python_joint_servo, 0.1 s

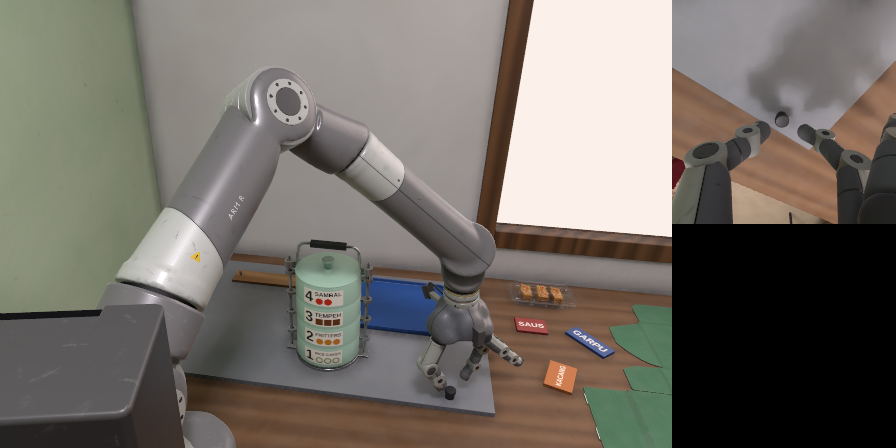R joints 25 50 -40 98 30 52 -29, 405 -483 69, 2 -5 -100, 32 -94 6, 33, tips 0 -29 176, 30 123 159, 0 28 178, -30 123 158. Torso joints 737. Base. Camera -344 -183 777, 89 -9 -45, -9 -100 1
arm.servo_j([0.443, 0.876, -0.706, 1.708, 0.526, 0.916, -0.509])
arm.gripper.move(0.033)
arm.move_thumb(0.000, -0.029, 0.176)
arm.move_index(0.030, 0.123, 0.159)
arm.move_middle(0.000, 0.028, 0.178)
arm.move_ring(-0.030, 0.123, 0.158)
torso.move(0.737)
base.move(0.000, 0.000, 0.000)

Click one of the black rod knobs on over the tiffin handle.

arm.servo_j([0.448, 0.889, -0.695, 1.708, 0.540, 0.900, -0.510])
arm.move_index(0.030, 0.125, 0.157)
arm.move_middle(0.000, 0.027, 0.179)
arm.move_ring(-0.030, 0.125, 0.157)
